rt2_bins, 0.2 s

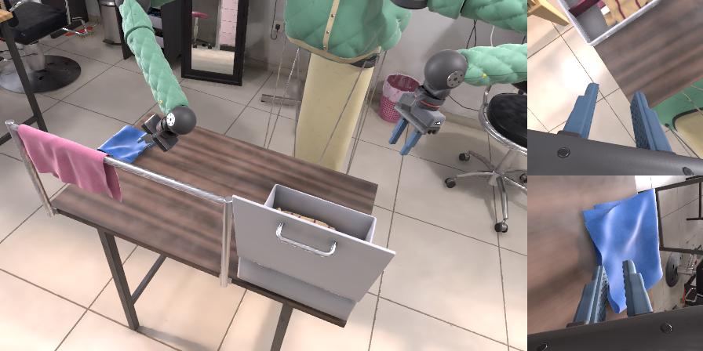R 729 -264 811, 20 -69 -69, 19 -67 72, 18. L 487 457 1071, 17 -9 -98, -49 -87 0, 36. Camera 1330 587 1653, -62 -38 -69, -60 80 10

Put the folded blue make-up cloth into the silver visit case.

0 128 128 129 130 129 128 128 128 128 128 128 128 128 173
